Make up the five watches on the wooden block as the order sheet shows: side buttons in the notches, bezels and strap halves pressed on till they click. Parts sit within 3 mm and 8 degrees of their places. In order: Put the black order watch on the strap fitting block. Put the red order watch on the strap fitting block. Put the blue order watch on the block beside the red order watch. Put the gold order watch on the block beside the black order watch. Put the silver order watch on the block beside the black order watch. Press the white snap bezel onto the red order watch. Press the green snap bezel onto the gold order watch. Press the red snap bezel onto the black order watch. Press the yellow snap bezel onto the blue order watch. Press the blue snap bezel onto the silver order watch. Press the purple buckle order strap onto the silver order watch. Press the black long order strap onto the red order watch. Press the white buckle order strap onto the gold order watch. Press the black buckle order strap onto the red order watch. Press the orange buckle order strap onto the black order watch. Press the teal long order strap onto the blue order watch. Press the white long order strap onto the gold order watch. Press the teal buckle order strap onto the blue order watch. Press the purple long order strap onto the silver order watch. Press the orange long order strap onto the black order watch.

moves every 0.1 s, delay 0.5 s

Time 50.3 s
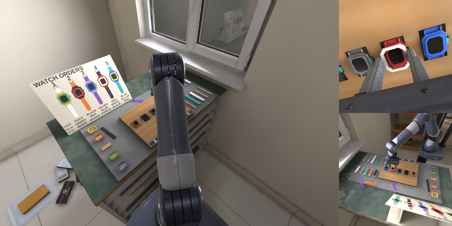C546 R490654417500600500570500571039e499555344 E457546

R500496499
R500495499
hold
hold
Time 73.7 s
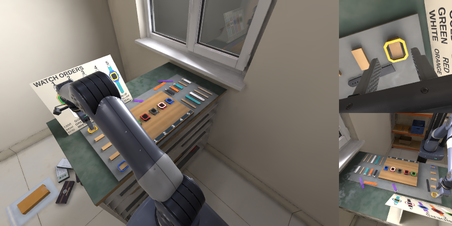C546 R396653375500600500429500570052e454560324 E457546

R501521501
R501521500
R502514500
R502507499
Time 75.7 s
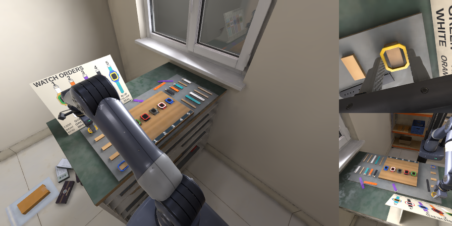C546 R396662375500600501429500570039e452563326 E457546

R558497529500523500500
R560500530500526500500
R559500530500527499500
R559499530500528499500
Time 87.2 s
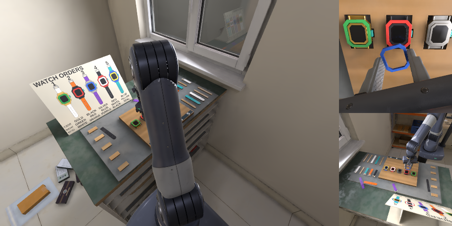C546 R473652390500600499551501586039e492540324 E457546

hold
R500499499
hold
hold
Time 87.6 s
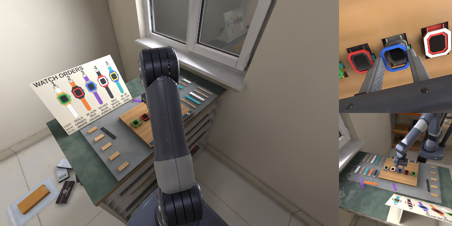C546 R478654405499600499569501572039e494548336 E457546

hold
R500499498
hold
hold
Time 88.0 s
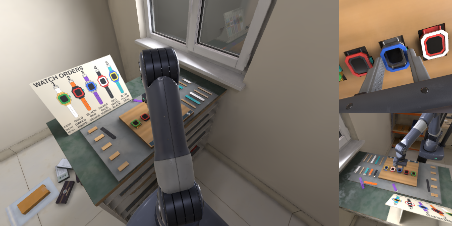C546 R478654406499600500570500572039e494549337 E457546

hold
R500503499
R500507500
R500509500501500499500
R500508499
R500505499
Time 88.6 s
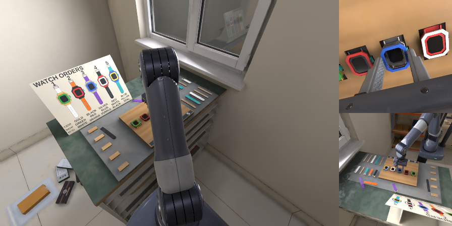C546 R478654405499600500570500572039e494549336 E457546

hold
R501499499
R501496499500501500500
R501496499
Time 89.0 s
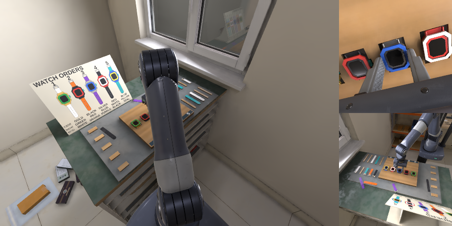C546 R478657406500600501570499572039e493550337 E457546

hold
hold
R501500500
R501502500
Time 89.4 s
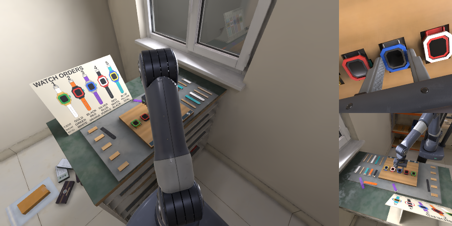C546 R478657405500600501570499572039e493550337 E457546

hold
hold
hold
R500500499500500500515
R500500499500500500513
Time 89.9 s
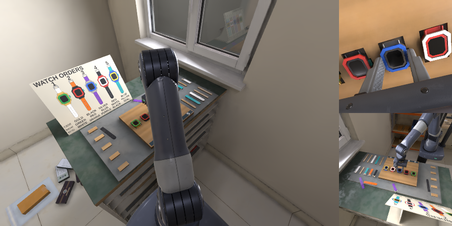C546 R478657405500600501570499571039e494549337 E457546

hold
hold
hold
hold
R499489501500498500500
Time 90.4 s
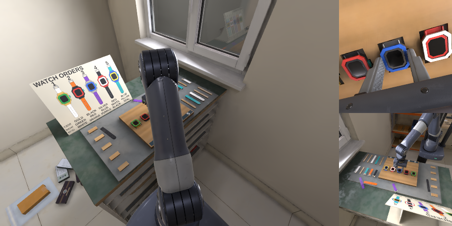C546 R478657405500600501570499571043e494550337 E457546

R495481506500495500500
R483484519500489500500
R472494532500481500500
R466500540499475500500
R466500540500473501500
R468500537500476501500
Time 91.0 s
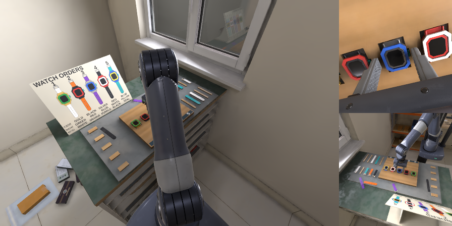C546 R478656406500600501570499572052e494549337 E457546

R473500532500480500500
R480505524501485500500
R486508516501490501500
R493506508
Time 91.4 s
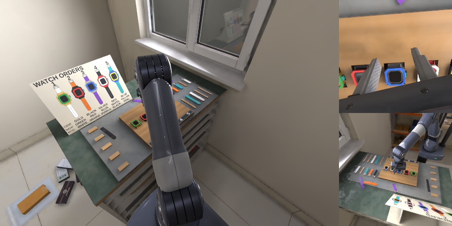C546 R468652418501600500549500587052e488558344 E457546

R498502502500499500500
hold
R501499499
hold
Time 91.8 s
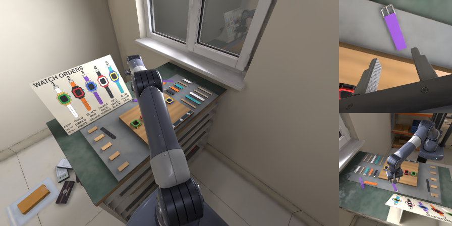C546 R456653432501600499519500598052e482575354 E457546

hold
R500507500501500500482
R501515500
R501518499501500500500
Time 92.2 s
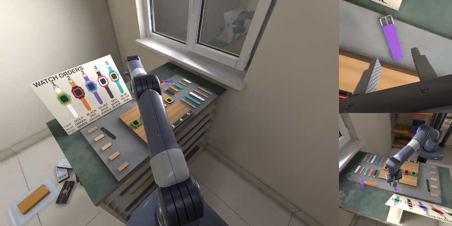C546 R454654434500600499515501599052e480580356 E457546

R501515499
R500510499
R500507499
hold
hold
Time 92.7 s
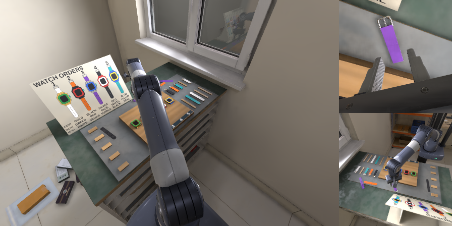C546 R454659435500600500515500599036e480581356 E457546

hold
R501499499500500500476
hold
hold
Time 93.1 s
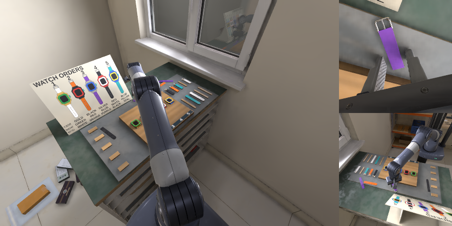C546 R454664434500600501515499599034e480582357 E457546

R500499500
hold
hold
hold
hold
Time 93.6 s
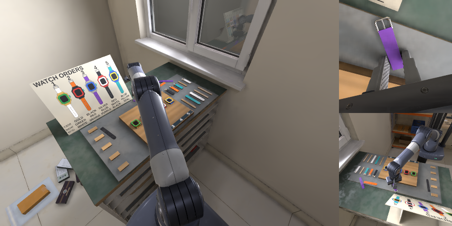C546 R454664434500600501515499599020e480582357 E457546

R500490499
R501478498500501500500
R506467492500507500500
R513464484500516500500
R522473473500524500500
R530486462499529500500
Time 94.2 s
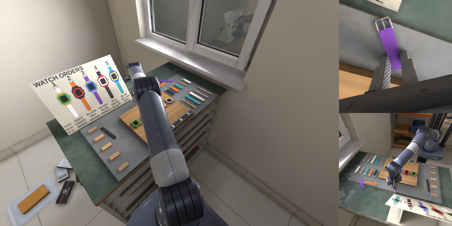C546 R454664435500600501515499599019e480582357 E457546

R531498460499528500500
R526506466499523500500
R518514477499517500500
R510518487499512500500
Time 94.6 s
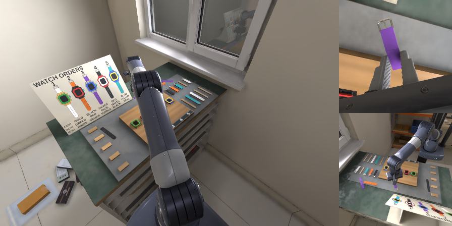C546 R457652431500600501527499596019e482573353 E457546

R504512494
hold
hold
hold
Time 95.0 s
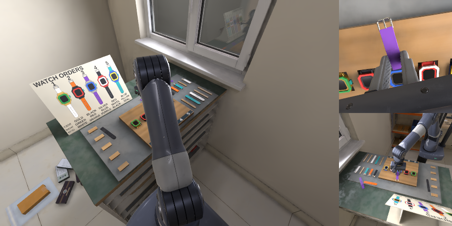C546 R468650416500600500562500578019e489555342 E457546

hold
hold
hold
hold
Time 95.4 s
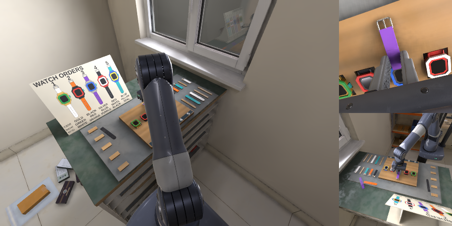C546 R471655413500600499570501571019e490555342 E457546

hold
R501504499501500500500
R501509500
R500510500
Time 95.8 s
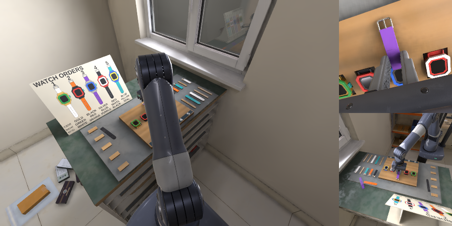C546 R471655413500600499570500571019e490555342 E457546

R501511499
R501508499
hold
R501499499
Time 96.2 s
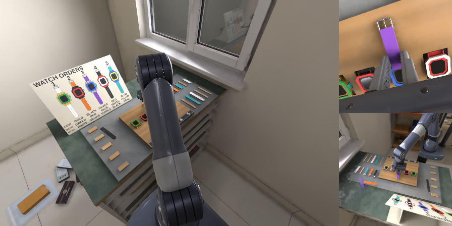C546 R471656413500600500570500571019e490555342 E457546

R500496499
R500496499
hold
hold
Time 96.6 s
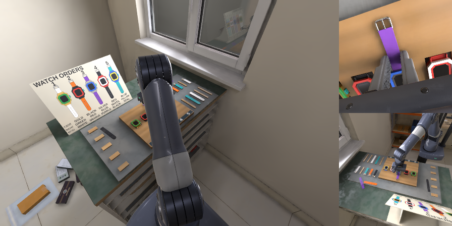C546 R471659413500600501570500571019e490556343 E457546

R501500499
R501502499
hold
hold
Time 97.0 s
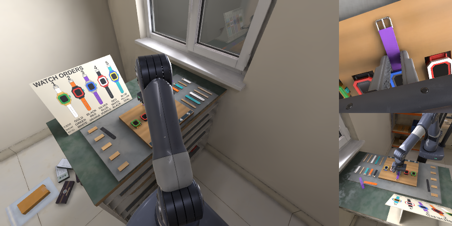C546 R471658413500600500570500571019e490556342 E457546

hold
R500499500500500500519
hold
hold
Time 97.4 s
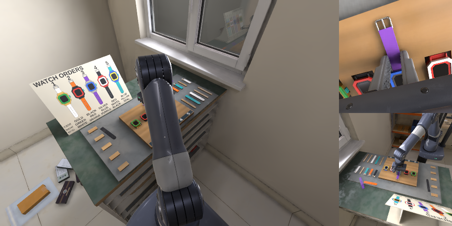C546 R471658413500600500570500571019e490556343 E457546

hold
hold
hold
hold
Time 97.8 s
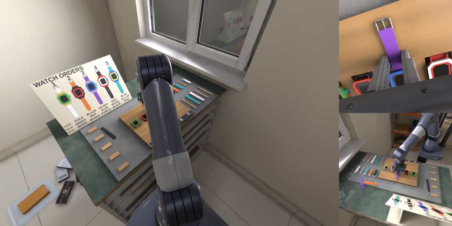C546 R471659413500600500570500571026e490556343 E457546

hold
R498488497
R492477494500499500500
R475481483500498500500
R458492473500498500500
R450498468500497500500
R449499467500496500500
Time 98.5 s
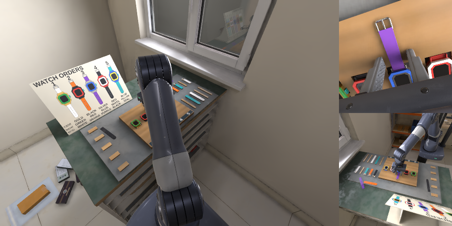C546 R471659413500600500570500571038e490556343 E457546

R448499467500496500500
R448499467500496501500
R449500467499497501500
R451500468499497500500
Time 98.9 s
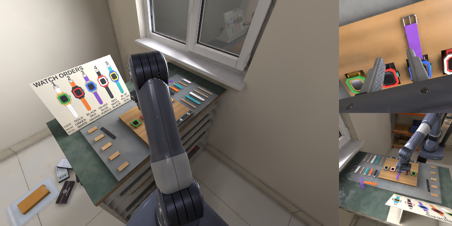C546 R460652406500600500569500573038e485552337 E457546

R453500470500497500500
R459500474500497501500
R469504480
R478508485500499501500
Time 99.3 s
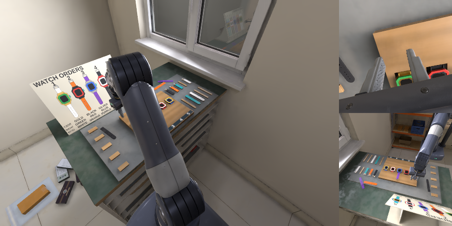C546 R437652392500600501564499577038e475550330 E457546

R489506492500499500500
hold
R501499500
hold
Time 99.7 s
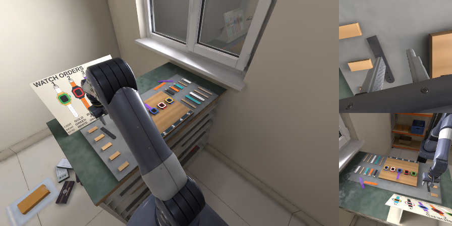C546 R417652380500600500561500579038e465551325 E457546

hold
hold
R502500500
hold
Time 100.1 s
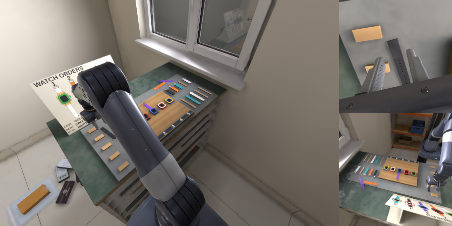C546 R410655376500600500560500580038e462553324 E457546

hold
hold
R501511500500501500496
R500522500501501500500
R500521500
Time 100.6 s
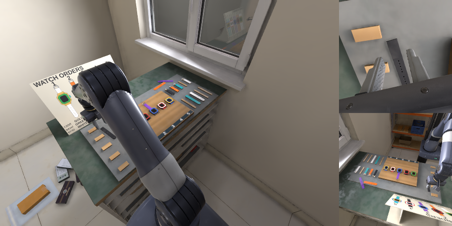C546 R411655376500600500560500580038e462553324 E457546

R500514499
R501507499
hold
hold
R501499500500500500477
